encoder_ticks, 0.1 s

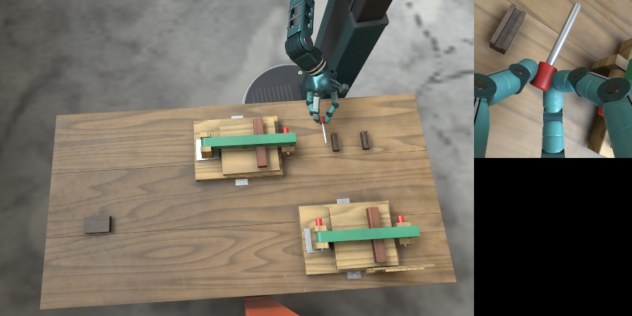R joints -74 -17 114 50 -72 55, 80 351 89, 7 69 -72, 100 -7 3, 9, tips 0 -24 157, 6 4 150, -6 3 150. Torso joints 814. Base. Camera 407 795 1221, -4 -30 -95, -99 16 -1
1209,1850,3348,2612,1230,2674,9,0,-24,157,6,4,150,-6,3,150,814,0,0,2048

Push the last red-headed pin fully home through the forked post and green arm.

1401,1843,3386,2652,1091,2517,0,0,2,146,-12,-6,137,11,-7,138,814,0,0,2048
